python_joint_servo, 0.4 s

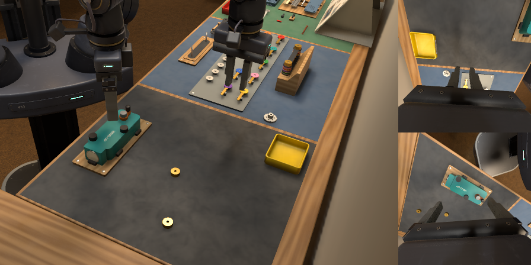R joints -48 46 -7 77 -10 71 150, 429 105 137, 1 0 -100, -97 23 0, 110. L joints 12 19 -2 87 -20 70 -56, 459 375 138, 0 0 -100, -74 -67 0, 23. Torso joints 476. Base. Camera 1118 -32 643, -68 34 -65, 39 92 7
right.servo_j([-0.838, 0.803, -0.126, 1.339, -0.177, 1.240, 2.617])
right.gripper.move(0.110)
left.servo_j([0.214, 0.330, -0.039, 1.523, -0.347, 1.219, -0.978])
left.gripper.move(0.023)
torso.move(0.476)
base.move(0.000, 0.000, 0.000)

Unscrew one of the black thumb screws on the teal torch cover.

right.servo_j([-0.792, 0.781, -0.143, 1.459, -0.190, 1.130, 2.579])
right.gripper.move(0.070)
